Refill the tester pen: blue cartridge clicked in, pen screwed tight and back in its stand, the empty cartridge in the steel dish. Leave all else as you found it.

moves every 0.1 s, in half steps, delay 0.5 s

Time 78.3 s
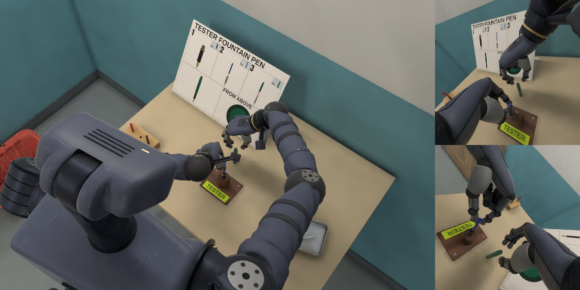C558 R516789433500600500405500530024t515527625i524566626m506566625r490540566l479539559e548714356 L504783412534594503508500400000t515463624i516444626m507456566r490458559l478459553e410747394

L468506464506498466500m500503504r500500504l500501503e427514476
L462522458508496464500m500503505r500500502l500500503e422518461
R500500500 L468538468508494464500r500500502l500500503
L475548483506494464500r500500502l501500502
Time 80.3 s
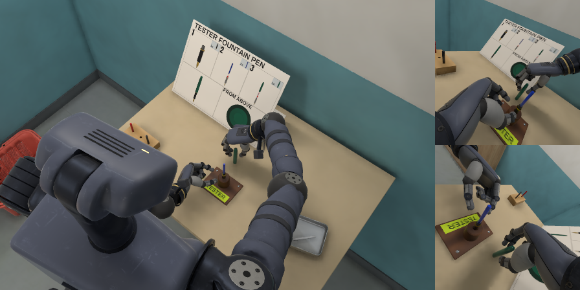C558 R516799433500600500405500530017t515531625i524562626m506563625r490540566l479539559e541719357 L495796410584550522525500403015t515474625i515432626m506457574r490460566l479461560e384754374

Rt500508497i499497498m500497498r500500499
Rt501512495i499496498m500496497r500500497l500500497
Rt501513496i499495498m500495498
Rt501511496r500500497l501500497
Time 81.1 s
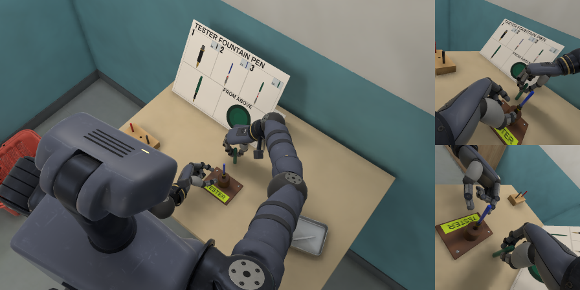C558 R516799433500600500405500530006t515537624i524557626m506559625r490540564l479539558e541719357 L495796410584550522525500403015t515474625i515432626m506457574r490460566l479461560e384754374

R500496500t500510497r500501497l500500498
R500470500
R500444500500494500500r500501498l500501498
R498438496500468500500
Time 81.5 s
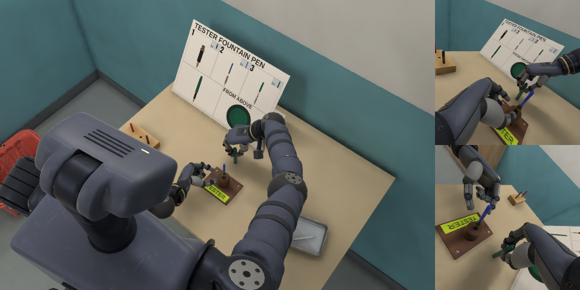C558 R516799433500600500405500530005t515537624i524557625m506559625r490540561l479540555e541719357 L495796410584550522525500403015t515474625i515432626m506457574r490460566l479461560e384754374

R495440490500440500500
R487436481498426500500r500501499l500501499e451456543
R484430473498422500500e460454538
R482426467500420500500e474456527 L498500500
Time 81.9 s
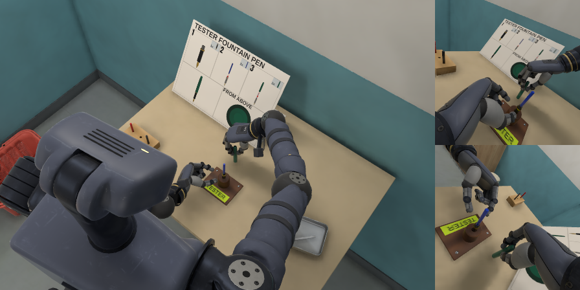C558 R516795433500600500404500529005t515537624i524556625m506559625r490541558l479540553e543718357 L495796410584550522525500403015t515474625i515432626m506457574r490460566l479461560e384754374

R480426459498420500500r499502499e487456517
R479428455498420500500
R476434457498420500500
R478446461498422500500
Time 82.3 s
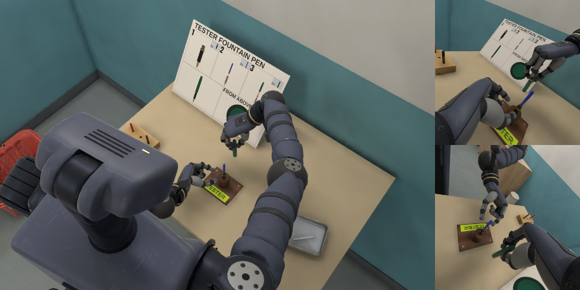C558 R514779429500600501402500478005t515537624i524556625m506559625r490542556l478542551e538708364 L495796410584550522525500403015t515474625i515432626m506457574r490460566l479461560e384754374

R480458465498428500500
R484472471498434500500e487476509
R489484477498440500500e483480509
R493496484498448500500e484488507
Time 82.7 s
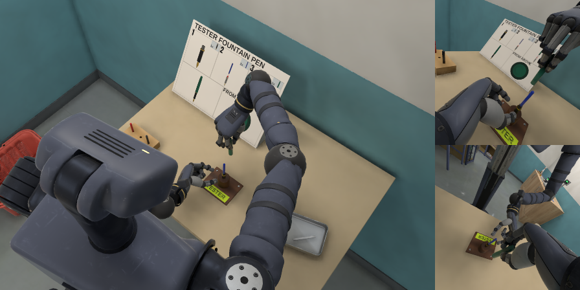C558 R510764420500600501432501427005t515537624i524556625m506559625r490543556l478542551e538699367 L495796409584550522525500403015t515474625i515432626m506457574r490460566l479461560e384754374

R495504490498454500500
R496510494498462500500
R496512498500470500500
R498518498500482500500
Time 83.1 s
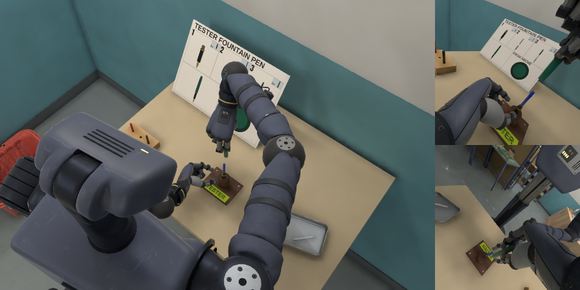C558 R507757415500600501471501404005t515537624i524556625m506559625r490543556l478542551e537695368 L495796410584550522525500403015t515474625i515432626m506457574r490460566l479461560e384754374

R500520498
R502514498
hold
hold
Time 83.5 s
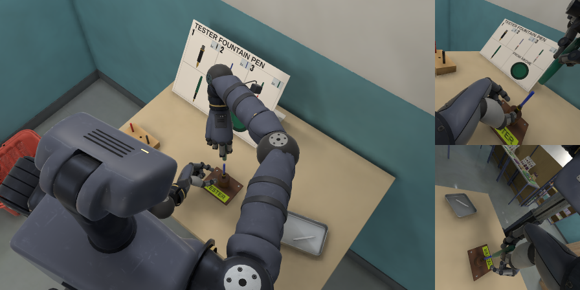C558 R505759413500600500506500400005t515537624i524556625m506559625r490543556l478542551e533694370 L495796410584550522525500403015t515474625i515432626m506457574r490460566l479461560e384754374

hold
R498504500
R498510498498500500500
R500514498
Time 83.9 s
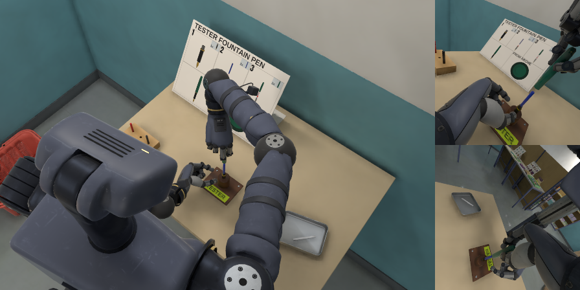C558 R506762412500600500508500400005t515537624i524556625m506559625r490543556l478542551e532696370 L495796410584550522525500403015t515474625i515432626m506457574r490460566l479461560e384754374

R500512500m500494497
R500514500
R500516498
R500522500
R500526500
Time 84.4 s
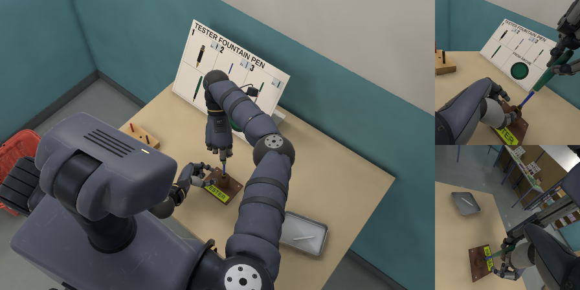C558 R505764412500600499508499400005t515537624i524556625m506559625r490543556l478542551e531697370 L495796410584550522525500403015t515474625i515432626m506457574r490460566l479461560e384754374

R500534500
R500538500
R500536500
R500530500 L502500500
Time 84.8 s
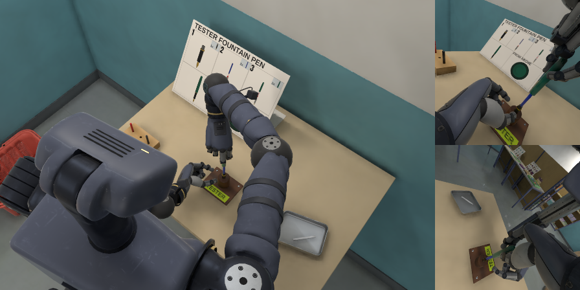C558 R505767412500600499508499400005t515537624i524556625m506558625r490543556l478542551e530699370 L495796410584550522525500403015t515474625i515432626m506457574r490460566l479461560e384754374

R500522500 L508504502
R500516500 L516508503
R500512500 L520510505
R500510500 L520512505e521510485
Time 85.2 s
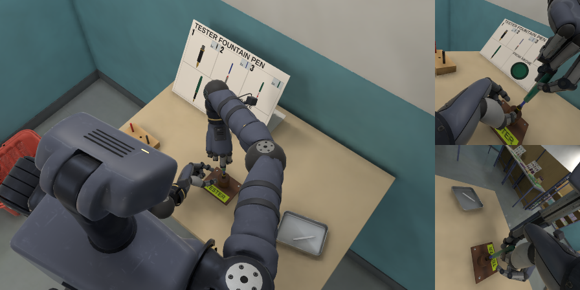C558 R505775412500600499508499400005t515537624i524556625m506558625r490543556l478542551e526703369 L495796410584550522525500403015t515474625i515432626m506457574r490460566l479461560e384754374

R500508498 L520512505e519512479
R500506498t500508498i499496499m500496498 L518512503e519512483
R500506500t500503500i500499500m500499500 L518510505
R502506502502500500500t500499500i500501500m500501500 L520510505
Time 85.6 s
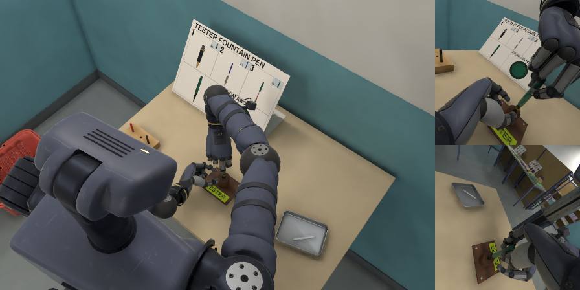C558 R505779412500600499508499400005t515537624i524556625m506558625r490543556l478542551e524706369 L498797410584550522525500403015t515474625i515432626m506457574r490460566l479461560e387755374

R502506502
L504502500
hold
hold
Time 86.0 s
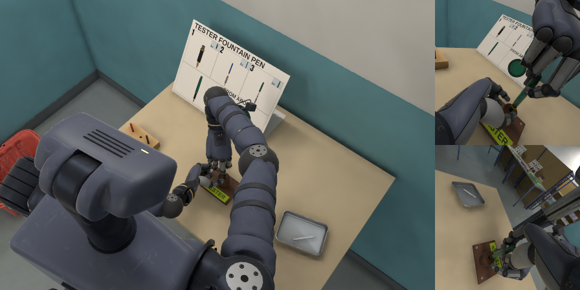C558 R505780412500600499508499400006t515536625i524556625m506558625r490543556l478542551e523706369 L502800411584550521525500403015t515474625i515432626m506457574r490460566l479461560e392758370

Rt500502500 Lt500495500i500506500
Lt500494500i500507500
Li500507500
Rt500502499m500499500 Lt500495500i501507500
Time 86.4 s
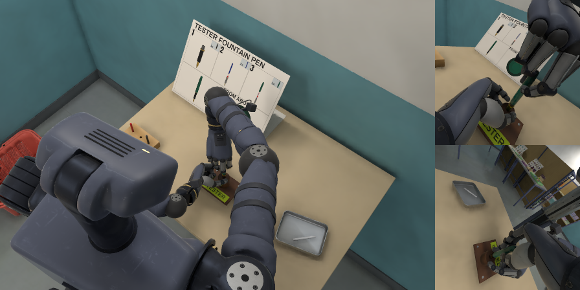C558 R505781412500600500508500400008t515535625i524557625m506560625r490543556l478542551e524706369 L504801412584550522525500403015t515474625i515432626m506457574r490460566l479461560e393758370

Lt500495500i501507500
Lt500495500i501507500
Lt500497500i500503499
Lt502486495i503517493m500500499r500500499l500500499
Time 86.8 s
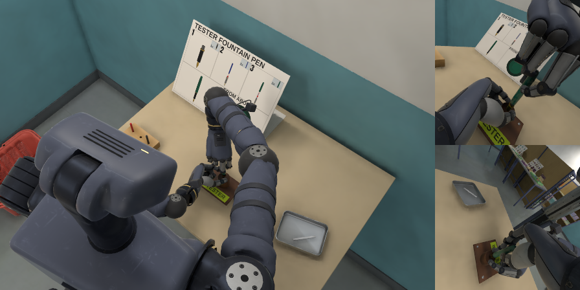C558 R505781412500600500508500400008t515535625i524557625m506560625r490543556l478542551e524707369 L504801412584550522525500403008t515470625i515438626m506457574r490460566l479461560e393758370

Lt504472487i506530484m500500497r500500497l500500497
Ri500499500 Lt506462479i509538475
Rm500498500 Lt505463480i508537477m500500497r500500497l501500497
Li508538477m500500497r500500497l501499497
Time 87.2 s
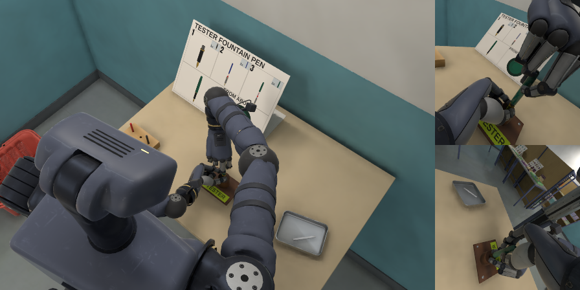C558 R505781412500600500508500400008t515535624i524557625m506560625r490543556l478542551e524707369 L504801412584550522525500403002t515466625i516442627m506457574r490460566l479461560e393758370

Lt506464481m500500497
Lt505470486i507533483m500500497r500500497l500500498
Rt500503499 Lt504478491i505526488m500500497r499500497l500500498
R500500500500504500500 Lt503484494i503521491m500500497l500500498
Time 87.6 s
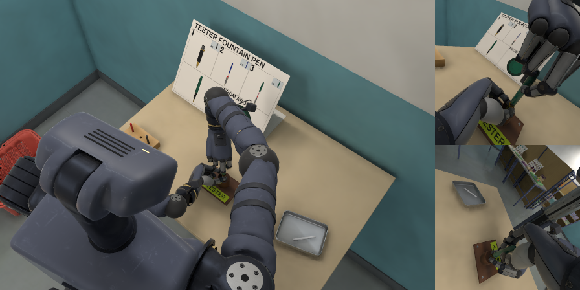C558 R505781412500600500508500400008t515536624i524557625m506560625r490543556l478542551e524707369 L504801412584550522525500403000t514464624i516444626m506456571r491460563l479461557e393758370

R500500500500522500500m500499499 Li504521491m500500497r500499497l500499498
R500502498500546500500 Lm500500497r500499498
R500502498500574500500t500502500i499499499 L502496502502500498500t501479492i499525488m500499498l500499499
R502502500500596500500 L502500500t504476491i504526488m500499498r500499499l500499499
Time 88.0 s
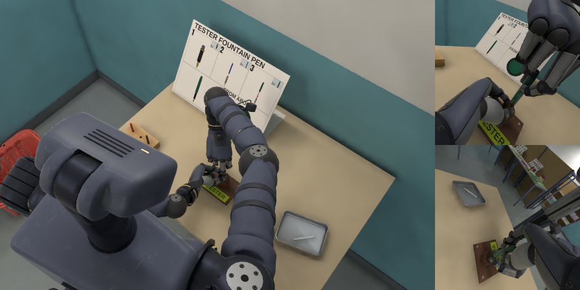C558 R505781412500600500508500400007t515535624i524557625m506559625r490543556l478542551e524706369 L504801412584550521525500403000t514463624i516444626m506456568r491460560l479461554e393758370

R504500500500606500500 Lt505475490i505526488
R502500498500608500500e603520444 Lr500498499l500499499
R500498498502608500500
R500498498502608502500e602518426
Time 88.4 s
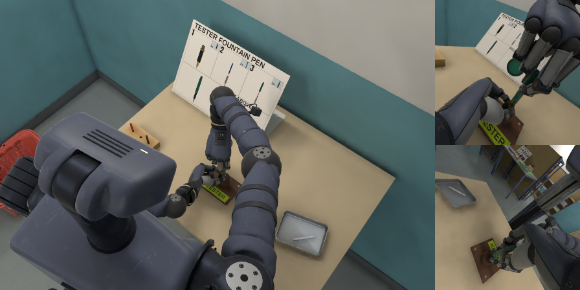C558 R505781412500600500484500401007t515536624i524557626m506560625r490543556l478542551e525707368 L504800412584550522525500403000t514464624i516444626m506456564r490459557l479460552e393758370

R500498498502608502500m500498499
R498498498502606502500
R498498498502594502500t500503499e562496437
R498498498502584502500i500499500
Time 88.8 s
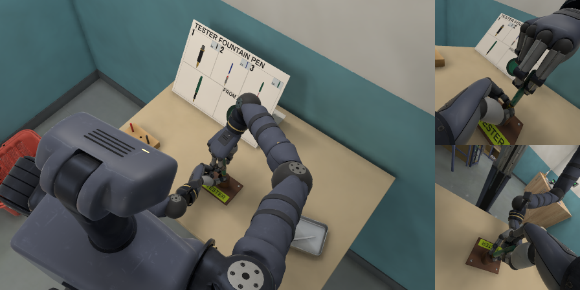C558 R506781412501600500418501442007t515536625i524557625m506559625r490543556l478542551e543712360 L504801412584550522525500403000t514464624i516444626m506455563r490458556l478458551e393758370

R498498498502578500500
R496500498500572502500i500498500e522502469
R496500500500570502500i500498500m500498500
R498500498500570500500
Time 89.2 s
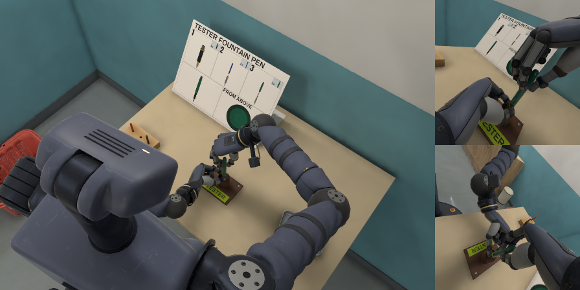C558 R506781412501600499403501526007t515536625i524557625m506559625r490543556l478542551e565714342 L504801412584550522525500403000t515464624i516444626m506455563r490457556l478458551e393758370

R498500500500574500500
R500500500502580500500
R500500502502590500500m500498499
R500498502500600498500
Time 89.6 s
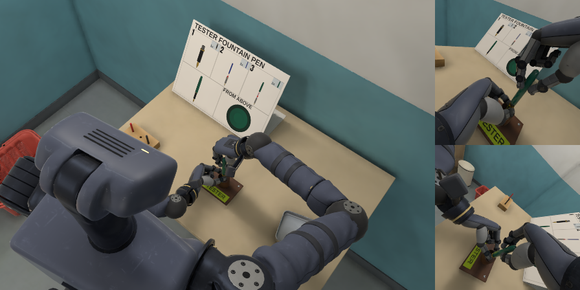C558 R505781412500600499432501573007t515536624i524557625m506559625r490543556l478542551e571714335 L504801412584550522525500403000t515464624i516444626m506455563r490457556l478458551e393758370

R498498502500606498500
R498500502500608498500t501504499e418554535 Lt505474489i505528486r499499500
R500500502498610498500i500500499 Lt505471487i506532484
R500498502498608498500 Lt504478491i504525489r499499499
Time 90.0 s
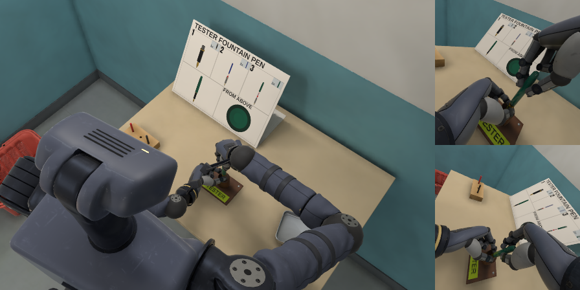C558 R505781412500600500477500597007t515536624i524556626m506559626r490543556l478542551e569721331 L504801412584550522525500403000t515464624i516444626m506455563r490457556l478458551e393758370

R498500500498596498500e409524541 Lt504480492i504523490
R498500498498574498500m500498498 Lt504483494i503520492
Rt501497499i500507500m500504498r500499502l500499501
R500500498498488498500t501496499i500508500m500505499r501496504l501497503 Lt504478492i505524489
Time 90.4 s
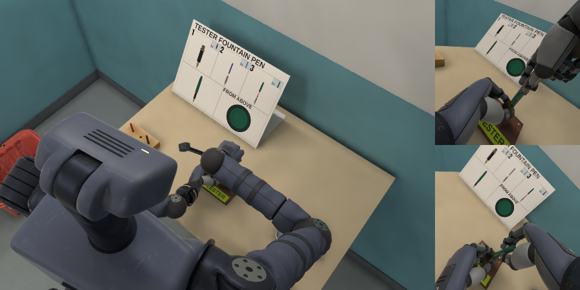C558 R505781412499600500561500579007t515536624i524556625m506559625r490543556l478542551e550737337 L504800412584550522525500403000t515464624i517444626m506455563r490457556l478458550e393758370

R500500498498444500500t501495499i500508500m501506499r500499505l500499504
R502500496500414500500t500497500i499503500m501502501r500499503l500499503e584476469
R502500496500398500500i499500501m500499501r500501505l501499505
R500500496498392500500t499499501
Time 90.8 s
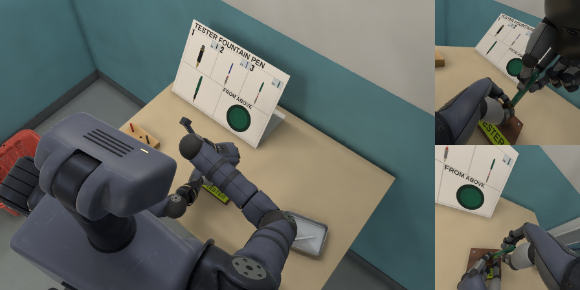C558 R505781412499600501593500538007t515536624i524557625m506560625r490543556l478542551e537740342 L504800412584550522525500403000t515464624i516444626m506455562r489457555l478458550e393758370

R500500498500390502500l501500504e586448463 Lt504474489i505527487
R500500498500390502500i500499500r500500502l500500502 Lt505470486i506530484
R500498498500398502500 Lt506469485i507532483
R500498498500408502500r500499501e548430505
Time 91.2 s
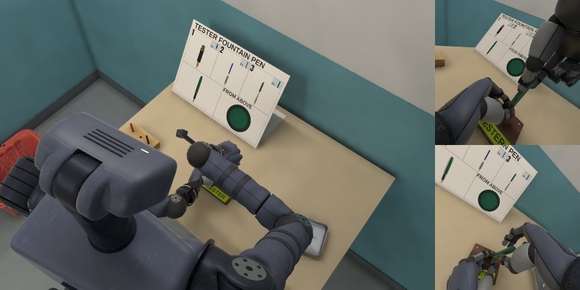C558 R505781412500600500566500575019t516531623i524565625m507565624r490541561l478540555e545738339 L504801412584550522525500403000t515465624i516445626m506455562r489457555l478458550e393758370

R502498500500414502500r500499501
R504498502500422502500 Lt506466483i508535480
R502498502500430502500
R502498502500434502500
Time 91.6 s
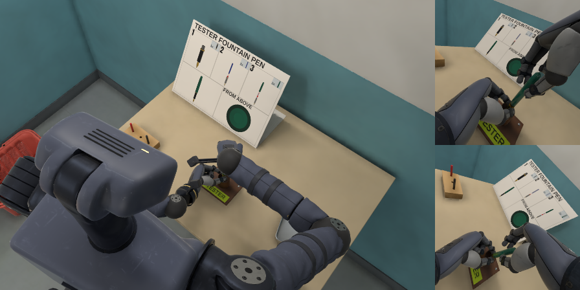C558 R505782412501600499482501598018t515530624i524564626m506563625r490541565l479539559e566724331 L504801412584550522525500403000t515464624i516444626m506455562r489457555l478458550e393758370

R502498502500430502500
R500498502500426502500
R498498500500422502500e458534528
R500500500500412500500
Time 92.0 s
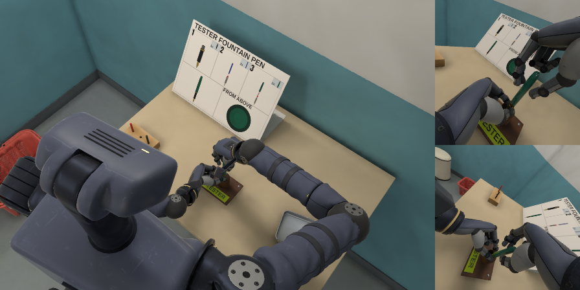C558 R505782412501600500434501576018t515530624i524564626m506563625r490540566l479539560e571713335 L504801412584550522525500403000t515464624i516444626m506455562r489457555l478458550e393758370

R500500500500400500500
R500498502500394500500
R498500502500392500500
R500500502500392498500
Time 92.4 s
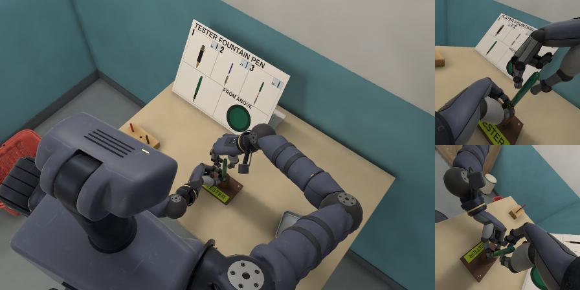C558 R506781412500600500403500524018t515530624i524564626m506563625r490540566l479539560e565714342 L504801412584550522525500403000t515464624i516444626m506455562r489457555l478458550e393758370

R500498502500392498500
R500498500500392496500e401472552
R502498500502394496500t500503500i500496500m500498500
R504498502500412496500t500505500i500494500m500496500
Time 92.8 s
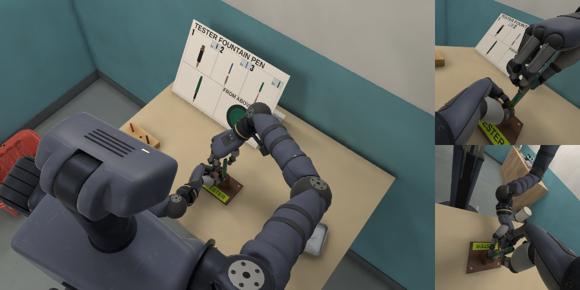C558 R506781412499600500409499458018t515530624i524564626m506563625r490540566l479539560e553715352 L504801412584550522525500403000t515464624i516444626m506455562r489457555l478458550e393758370

R502500502500436496500t500505500
R502500500500464498500t500501499i500498499m501500500
Rt501505498i499497498m500499499r500500499l500500499
Rt501507498i499496499m500498499r500500497l501500497
